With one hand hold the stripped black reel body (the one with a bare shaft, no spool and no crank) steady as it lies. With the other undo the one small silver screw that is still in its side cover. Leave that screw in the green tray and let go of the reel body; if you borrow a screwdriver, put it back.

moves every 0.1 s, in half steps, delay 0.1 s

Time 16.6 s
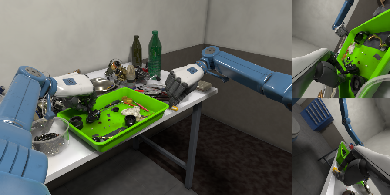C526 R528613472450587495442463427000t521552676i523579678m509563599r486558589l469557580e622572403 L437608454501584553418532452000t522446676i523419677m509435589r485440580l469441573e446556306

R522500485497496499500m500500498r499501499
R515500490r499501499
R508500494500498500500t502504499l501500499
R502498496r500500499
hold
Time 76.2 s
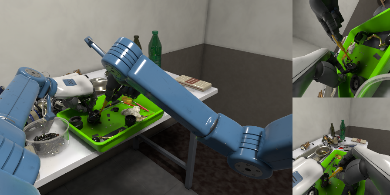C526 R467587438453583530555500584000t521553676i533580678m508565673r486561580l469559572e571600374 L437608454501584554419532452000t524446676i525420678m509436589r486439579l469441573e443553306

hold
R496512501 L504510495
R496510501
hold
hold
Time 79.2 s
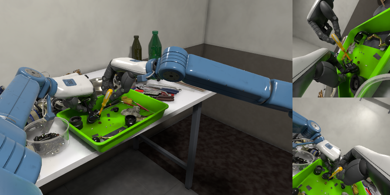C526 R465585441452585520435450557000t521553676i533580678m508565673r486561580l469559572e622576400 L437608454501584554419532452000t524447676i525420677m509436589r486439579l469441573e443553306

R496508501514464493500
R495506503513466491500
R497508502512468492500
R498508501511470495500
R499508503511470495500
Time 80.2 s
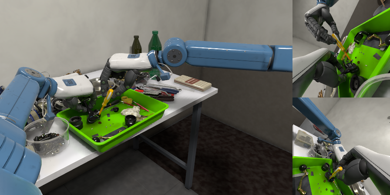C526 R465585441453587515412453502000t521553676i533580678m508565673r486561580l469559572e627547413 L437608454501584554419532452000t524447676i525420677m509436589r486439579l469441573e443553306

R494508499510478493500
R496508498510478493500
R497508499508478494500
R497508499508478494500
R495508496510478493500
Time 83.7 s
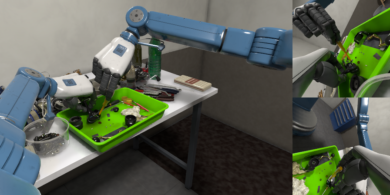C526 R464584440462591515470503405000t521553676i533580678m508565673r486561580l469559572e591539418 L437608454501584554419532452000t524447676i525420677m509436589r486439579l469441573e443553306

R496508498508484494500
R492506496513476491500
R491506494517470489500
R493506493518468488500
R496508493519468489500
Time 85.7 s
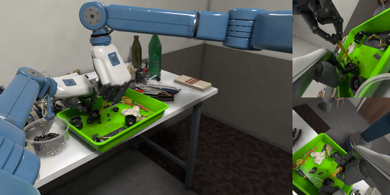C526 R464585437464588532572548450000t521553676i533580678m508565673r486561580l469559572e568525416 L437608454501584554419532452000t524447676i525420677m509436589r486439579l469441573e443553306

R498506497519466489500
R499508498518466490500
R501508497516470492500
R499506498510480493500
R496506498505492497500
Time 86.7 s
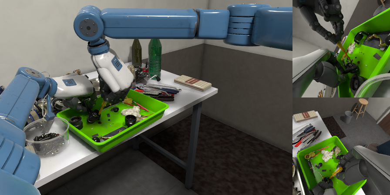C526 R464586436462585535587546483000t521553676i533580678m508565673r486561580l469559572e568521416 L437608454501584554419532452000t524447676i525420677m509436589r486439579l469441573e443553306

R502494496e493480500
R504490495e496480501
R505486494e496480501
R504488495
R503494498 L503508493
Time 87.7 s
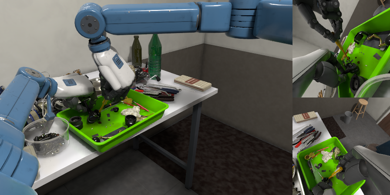C526 R465584436461585535587546483000t521552677i533580678m508565673r486561580l469559572e569516417 L437608454501584554419532452000t524447676i525420677m509436589r486439579l469441573e443553306

hold
hold
hold
hold
R501496502485518506500
R505498504469538514500
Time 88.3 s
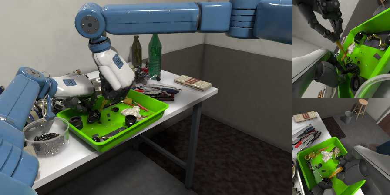C526 R465584436462586534587546481000t521552677i533580678m508565673r486561580l469559572e569517417 L437608454501584554419532452000t524447676i525420677m509436589r486439579l469441573e443553306

R506498505460562523500
R501498504455582526500
R497494507450590527500e527540504 L501510494
R496494508449592525500
R497492509449592525500
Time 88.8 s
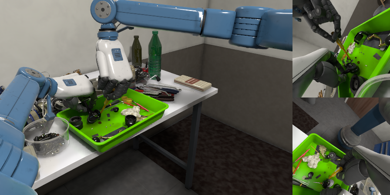C526 R465584437463589526548542423000t521552677i533580678m508565673r486561580l469559572e575524418 L437608454501584554419532452000t524447676i525420677m509436589r486439579l469441573e443553306

R498496508451592524500e568552504
R500496510452592525500
R501494509452592525500
R500494507455588523500e596548495
R501494504460582523500 L501508494
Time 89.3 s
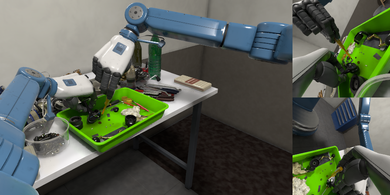C526 R465583439465592517462503408000t521552677i533580678m508565673r486561580l469559572e594537419 L437608454501584554419532452000t524447676i525420677m509436589r486439579l469441573e443553306

R504496502466572521500
R506498501470564520500e580522489
R505500497475560520500
R505500497476556519500
R502498496478548515500
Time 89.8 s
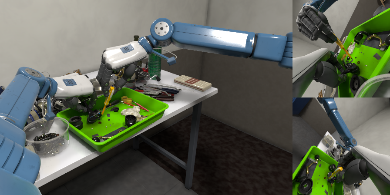C526 R465583440460591514414468461000t521552677i533580678m508565673r486561580l469559572e620541416 L437608454502584554419532452000t524447676i525420677m509436589r486439579l469441573e443553306

R502496496482542512500
R504500492485538513500e528516491
R503502491485538513500e520542484
R503502493483538511500e509566477
R501498494485538510500
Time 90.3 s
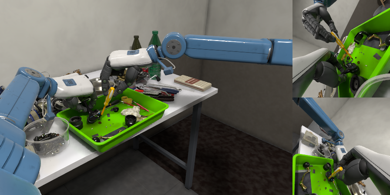C526 R466583440456589514411455503000t521552677i533580678m508565673r486561580l469559572e628548413 L437608454502584554419532452000t524447676i525420677m509436589r486439579l469441573e443553306

R501500494484540508500
R501498494481546511500
R501500494479550512500
R503502493477558513500
R500502493471570515500
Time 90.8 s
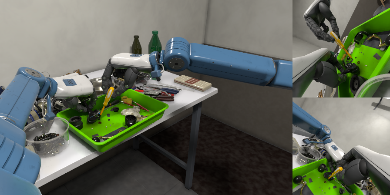C526 R466583440454587516423452541000t521552677i533580678m508565673r486561580l469559572e627563407 L437608454502584554419532452000t524447676i525420677m509436589r486439579l469441573e443553306

R500502490468580517500
R503502491466586521500
R502504489466588521500e378594431
R502506489463588520500e360572433
R499506488463586520500e351552437
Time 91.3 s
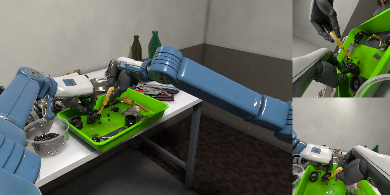C526 R467584439450584522482465592000t521552677i533580678m508565673r486561580l469559572e607591390 L437608454502584554419532452000t524447676i525420677m509436589r486439579l469441573e443553306

R498506487466578518500e360532443
R497502488470566513500
R496500491477552509500
R496500493485538506500 L504510495
R497500495491522501500
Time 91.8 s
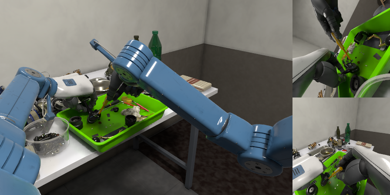C526 R468585437451582530550498587000t521552677i533580678m508565673r486561580l469559572e574600374 L437608454502584554419532452000t524447676i525420677m509436589r486439579l469441573e443553306

hold
hold
L501508494
hold
hold
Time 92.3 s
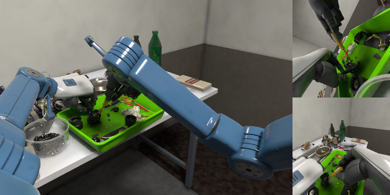C526 R467586437453583530555500584000t521552677i533580678m508565673r486561580l469559572e571600374 L437608454502584554419532452000t524447676i525420677m509436589r486439579l469441573e443553306

hold
hold
hold
R499498503
R501498504
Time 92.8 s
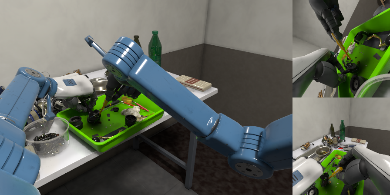C526 R467586437453583530555500584000t521552677i533580678m508565673r486561580l469559572e571599374 L437608454502584554419532452000t524447676i525420677m509436589r486439579l469441573e443553306

R499498503
hold
hold
hold
hold
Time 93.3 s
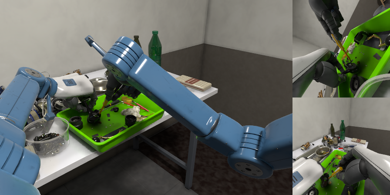C526 R467586438453583530555500584000t521552677i533580678m508565673r486561580l469559572e571599374 L437608454502584554419532452000t524447676i525420677m509436589r486439579l469441573e443553306

hold
hold
R500502500
R498506501
R496510501
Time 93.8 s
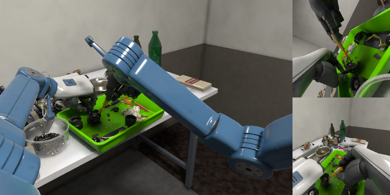C526 R467586438453583530555500584000t521552677i533580678m508565673r486561580l469559572e571599374 L437608454502584554419532452000t524447676i525420677m509436589r486439579l469441573e443553306

R493510500
R491514501
R494512502
L504510495
R496510501
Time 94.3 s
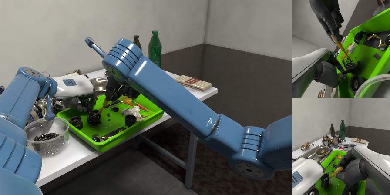C526 R467587438453582531555500584000t521553676i533580678m508565673r486561580l469559572e571600374 L437608454501584554419532452000t524447676i525420677m509436589r486439579l469441573e443553307

hold
hold
hold
R496510498
R498510497503494498500
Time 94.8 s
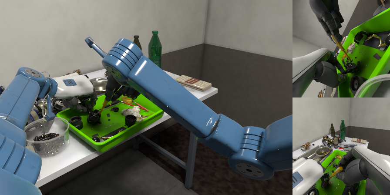C526 R467586438453582531555500584000t521553676i533580678m508565673r486561580l469559572e571600374 L437608454501584554419532452000t524447676i525420677m509436589r486439579l469441573e443553306

R497508499507486496500 L501510494
R498510501513478494500
R497510499516470492500
R500508500516468492500
R497508502516466492500
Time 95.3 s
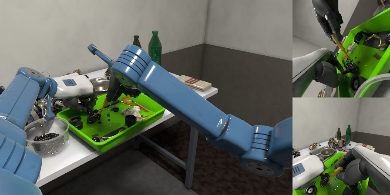C526 R467587438451582530536487592000t521553676i533580678m508565673r486561580l469559572e582600377 L437608454501584554419532452000t524447676i525420677m509436589r486439579l469441573e443553307

R496508501518466490500
R494508499517466489500
R497506502515466490500
R494506502515466490500
R494508502515466490500
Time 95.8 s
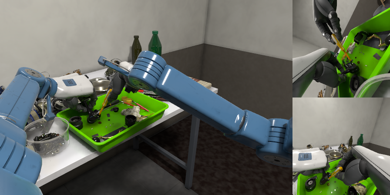C526 R467586439451582528508472596000t521553676i533580678m508565673r486561580l469559572e594598382 L437608454501584554419532452000t524447676i525420677m509436589r486439579l469441573e443553307

R496508501515466490500
R498508504514464493500
R498508504514464493500
R496508501515466490500
R493506500515466490500
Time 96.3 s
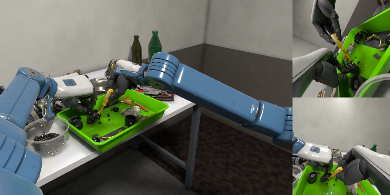C526 R466586440451583525472458586000t521553676i533580678m508565673r486561580l469559572e610590391 L437608454501584554419532452000t524447676i525420677m509436589r486439579l469441573e443553306

R494506502513464491500
R495508503513464491500
R495508503513466491500
R498508501514466493500
R499508503513464494500
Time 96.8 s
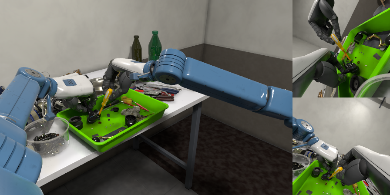C526 R465585440451585521443451566000t521553676i533580678m508565673r486561580l469559572e620579398 L437608454501584554419532452000t524447676i525420677m509436589r486439579l469441573e443553306

R498508504513464494500
R497508502514466493500
R497508499514466493500
R496508501513466491500
R495506503512466492500
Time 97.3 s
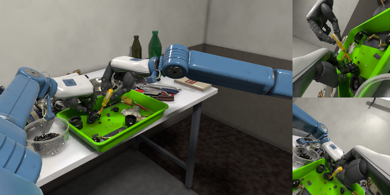C526 R465585441452586517423449538000t521553676i533580678m508565673r486561580l469559572e627564406 L437608454501584554419532452000t524447676i525420677m509436589r486439579l469441573e443553306

R495506503512468492500
R498508501513472494500
R499508498511474495500
R497508499510474493500
R497508502508476494500
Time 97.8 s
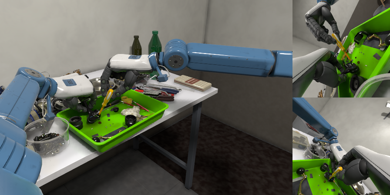C526 R465585441453587515413451510000t521553676i533580678m508565673r486561580l469559572e628549413 L437608454501584554419532452000t524447676i525420677m509436589r486439579l469441573e443553306

R497508502508478494500
R498508501508478494500
R494506499509478492500
R493508497509478492500
R494508499508478494500
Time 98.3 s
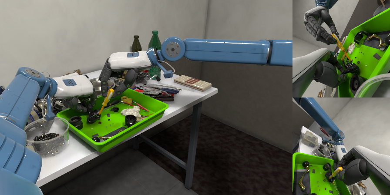C526 R464585441454588514411455490000t521553676i533580678m508565673r486561580l469559572e626543415 L437608454501584554419532452000t524447676i525420677m509436589r486439579l469441573e443553306

R497508502508478494500
R496508498510478493500 L504510495
R495508496510478493500
R495510496510478493500
R496508501508478494500
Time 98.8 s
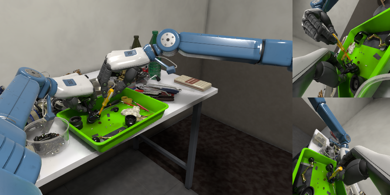C526 R464585441456589513413461468000t521553676i533580678m508565673r486561580l469559572e621544416 L437608454501584554419532452000t524447676i525420677m509436589r486439579l469441573e443553306

R496508501508478494500
R496510498510478493500
R496508498510478493500
R495508496510478493500
R494508499512476492500
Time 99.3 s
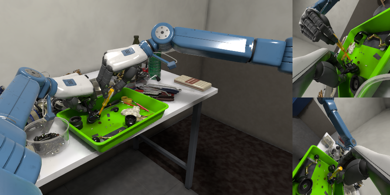C526 R464584441457590512421470446000t521553676i533580678m508565673r486561580l469559572e613545416 L437608454501584554419532452000t524447676i525420677m509436589r486439579l469441573e443553306

R492508496513474491500
R495508496513474491500
R496508498513472491500
R498510497514470493500
R498510497514468493500
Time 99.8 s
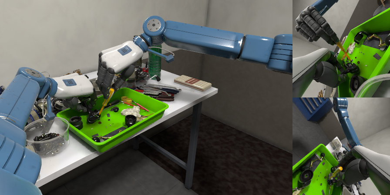C526 R464584441460591513437482425000t521553676i533580678m508565673r486561580l469559572e604543417 L437608454501584554419532452000t524447676i525420677m509436589r486439579l469441573e443553306

R497510495516466492500
R495508496518466490500
R497508495518466490500
R498510497516468492500
R495508496513472491500
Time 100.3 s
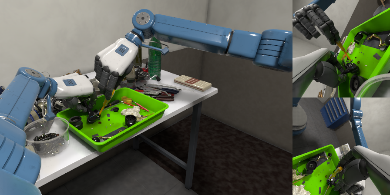C526 R464584440461591514460497408000t521553676i533580678m508565673r486561580l469559572e596541418 L437608454501584554419532452000t524447676i525420677m509436589r486439579l469441573e443553306

R498508497510482493500
hold
hold
R497508499501500497500
R496508498
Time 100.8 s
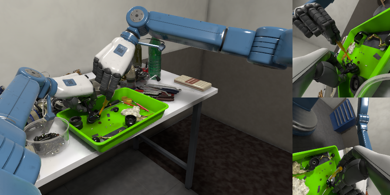C526 R464584440462591515470503405000t521553676i533580678m508565673r486561580l469559572e591539418 L437608454501584554419532452000t524447676i525420677m509436589r486439579l469441573e443553306

hold
hold
hold
hold
R499508498502496499500
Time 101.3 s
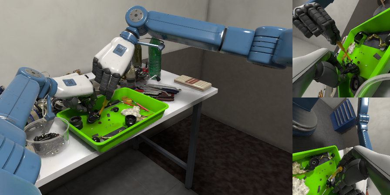C526 R464584440463591515470504405000t521553676i533580678m508565673r486561580l469559572e590538418 L437608454501584554419532452000t524447676i525420677m509436589r486439579l469441573e443553306

R497508499505490497500
R495508496510482493500
R491508494515474490500
R492506496517470489500
R495508496517468489500
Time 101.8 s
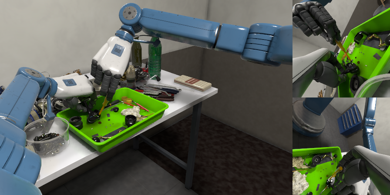C526 R463584439464592517486513402000t521553676i533580678m508565673r486561580l469559572e586536418 L437608454501584554419532452000t524447676i525420677m509436589r486439579l469441573e443553306

R496508493519468489500
R497508492519468489500
R497508492519468489500
R497510495519468489500
R498510494519468489500
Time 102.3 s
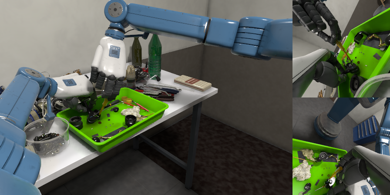C526 R463585438466591523519531407000t521553676i533580678m508565673r486561580l469559572e576531417 L437608454501584554419532452000t524447676i525420677m509436589r486439579l469441573e443553306

R498508494519468489500
R498508497517468489500
R498508497517466489500
R497508495518466488500
R498508494519468489500
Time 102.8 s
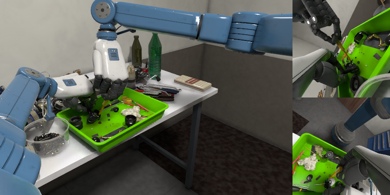C526 R463585437466590527549542424000t521553676i533580678m508565673r486561580l469559572e570527416 L437608454501584554419532452000t524447676i525420677m509436589r486439579l469441573e443553306

R501508497518468490500
R501508497518468490500
R495508496518468488500
R497508495518468488500
R501508497518466490500
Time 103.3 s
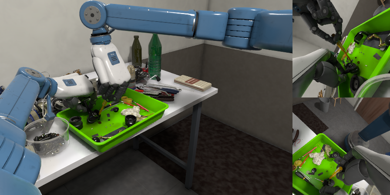C526 R464585437465588531573547450000t521553676i533580678m508565673r486561580l469559572e567524415 L437608454501584554419532452000t524447676i525420677m509436589r486439579l469441573e443553306

R502508499518468490500
R499506498517468489500
R498508497517468489500
R498508497516472492500
R498508497511484495500
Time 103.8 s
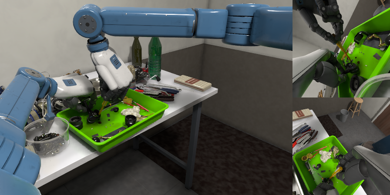C526 R464585437463586534587545480000t521553676i533580678m508565673r486561580l469559572e567521416 L437608454501584554419532452000t524447676i525420677m509436589r486439579l469441573e443553306

R497506499503494498500
hold
hold
R497506499
hold
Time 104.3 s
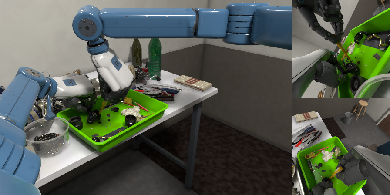C526 R464585437463586534588545483000t521553676i533580678m508565673r486561580l469559572e567521416 L437608454501584554419532452000t524447676i525420677m509436589r486439579l469441573e443553306

hold
R499502498
R501496497e494488499
R505492497e498476501
R507486496e498476501
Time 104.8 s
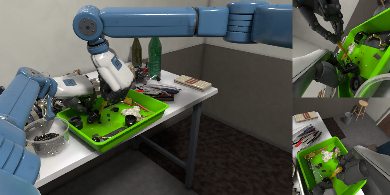C526 R465585437463586535588545483000t521552677i533580678m508565673r486561580l469559572e568518416 L437608454501584554419532452000t524447676i525420677m509436589r486439579l469441573e443553306

Re497486499 L503508493
R502492496
R501498497
hold
hold
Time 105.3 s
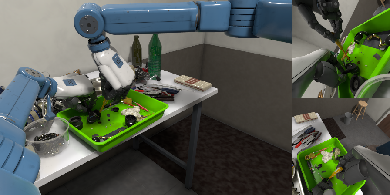C526 R465584436463586534588545483000t521552677i533580678m508565673r486561580l469559572e568516416 L437608454501584554419532452000t524447676i525420677m509436589r486439579l469441573e443552306

hold
hold
hold
hold
hold
